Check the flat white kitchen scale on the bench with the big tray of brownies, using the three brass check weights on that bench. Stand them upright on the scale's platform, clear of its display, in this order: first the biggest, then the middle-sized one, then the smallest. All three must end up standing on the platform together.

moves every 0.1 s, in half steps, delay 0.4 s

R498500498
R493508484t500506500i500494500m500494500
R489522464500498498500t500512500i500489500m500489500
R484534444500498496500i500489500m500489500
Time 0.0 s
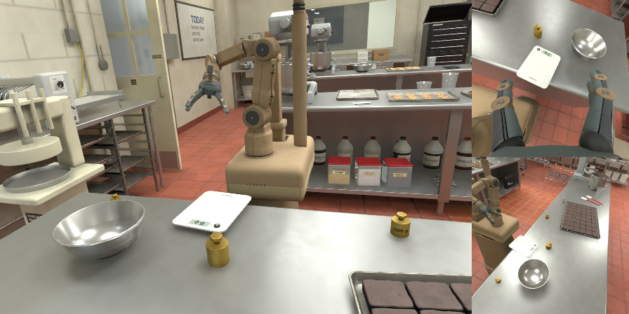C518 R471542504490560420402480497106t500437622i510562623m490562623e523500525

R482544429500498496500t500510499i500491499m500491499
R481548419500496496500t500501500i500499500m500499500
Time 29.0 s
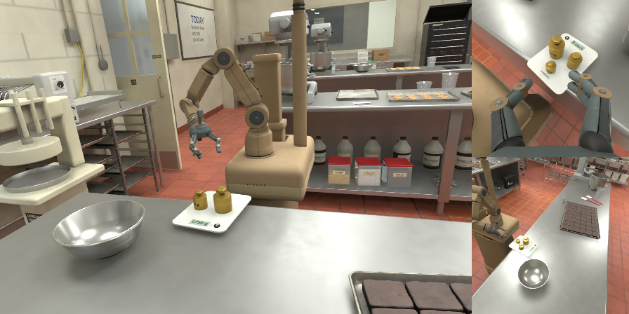C518 R469576494532558425408500460052t500466622i510532623m490532623e488505533

hold
hold
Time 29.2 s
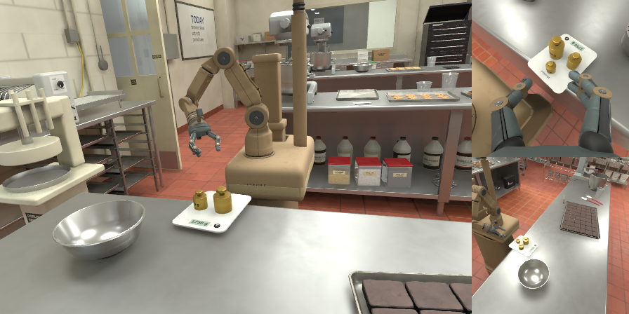C518 R469575495533558425408500460052t500466622i510532623m490532623e488505533

hold
hold
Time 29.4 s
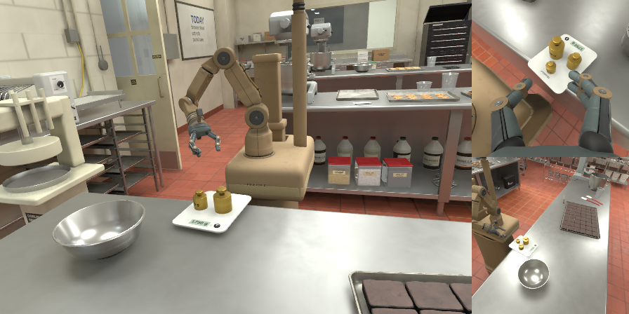C518 R469575495533558425408500460052t500466622i510532623m490532623e488505533

hold
hold
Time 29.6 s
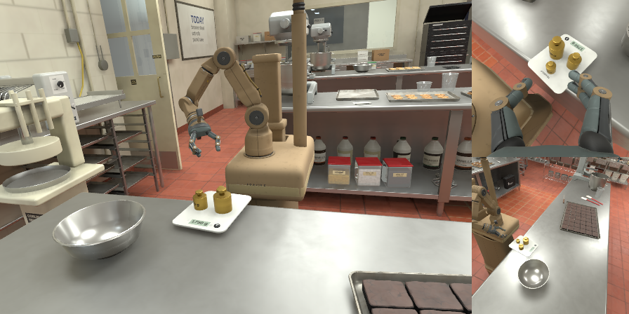C518 R469575495533558425408500460052t500466622i510532623m490532623e488505533

hold
hold
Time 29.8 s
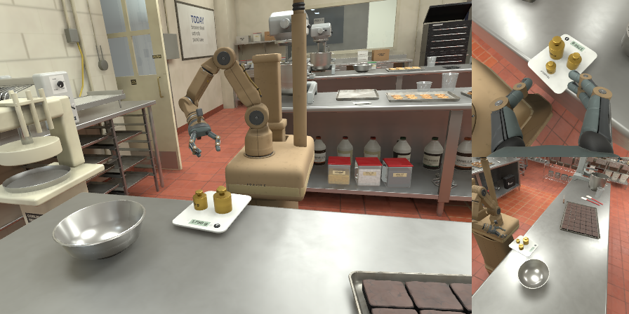C518 R469575495533558425408500460052t500466622i510532623m490532623e488505533

done
